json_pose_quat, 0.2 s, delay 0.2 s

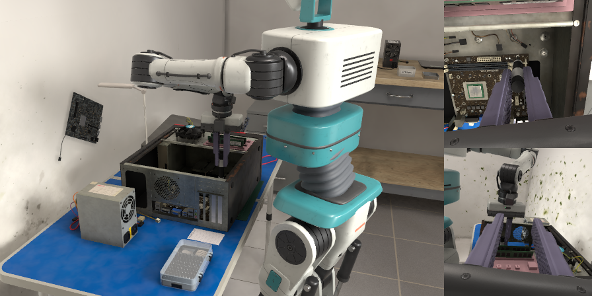R 448 -224 353, -23 97 1, 97 23 0, 42. L 346 57 151, 0 0 -100, -87 -49 0, 17. Base. Camera -555 1032 739, 63 -68 -38, -73 -68 1
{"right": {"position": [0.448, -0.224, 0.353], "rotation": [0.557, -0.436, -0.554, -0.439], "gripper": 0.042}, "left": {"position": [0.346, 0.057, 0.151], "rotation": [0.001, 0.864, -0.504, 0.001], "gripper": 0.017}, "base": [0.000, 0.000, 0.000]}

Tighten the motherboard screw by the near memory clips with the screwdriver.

{"right": {"position": [0.448, -0.223, 0.353]}, "left": {"position": [0.346, 0.058, 0.149], "rotation": [0.002, 0.574, -0.819, 0.001], "gripper": 0.000}}
